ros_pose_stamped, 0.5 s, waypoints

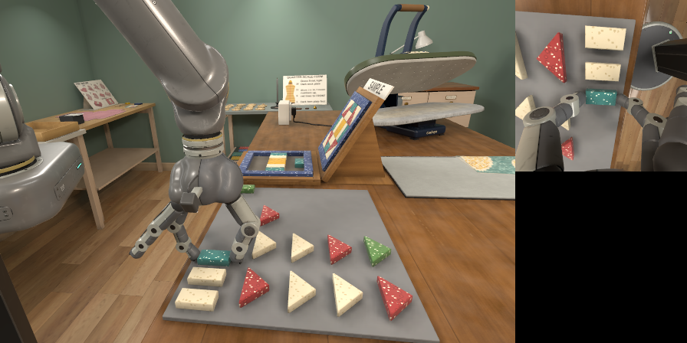R 410 -172 32, 0 0 -100, -91 42 0, 53, tips 0 -39 176, 30 124 158, 0 37 178, -30 124 157. Base. Camera 365 -609 340, 26 89 -36, 95 -30 -4
pose: {position: {x: 0.4101, y: -0.1720, z: 0.0317}, orientation: {x: 0.538, y: -0.843, z: -0.001, w: 0.002}}
gripper: {position: 0.0528}
thumb: {thumb_x: 0.0000, thumb_y: -0.0392, thumb_z: 0.1762}
index: {index_x: 0.0303, index_y: 0.1237, index_z: 0.1578}
middle: {middle_x: 0.0000, middle_y: 0.0368, middle_z: 0.1783}
ring: {ring_x: -0.0303, ring_y: 0.1244, ring_z: 0.1572}
base: {forward: 0.0000, left: 0.0000, turn_left: 0.000}

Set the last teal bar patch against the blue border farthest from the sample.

pose: {position: {x: 0.4101, y: -0.1720, z: 0.0417}, orientation: {x: 0.542, y: -0.841, z: 0.001, w: -0.001}}
gripper: {position: 0.0381}
thumb: {thumb_x: 0.0000, thumb_y: -0.0352, thumb_z: 0.1752}
index: {index_x: 0.0303, index_y: 0.1137, index_z: 0.1659}
middle: {middle_x: 0.0000, middle_y: 0.0320, middle_z: 0.1773}
ring: {ring_x: -0.0303, ring_y: 0.1138, ring_z: 0.1652}
base: {forward: 0.0001, left: 0.0000, turn_left: 0.000}
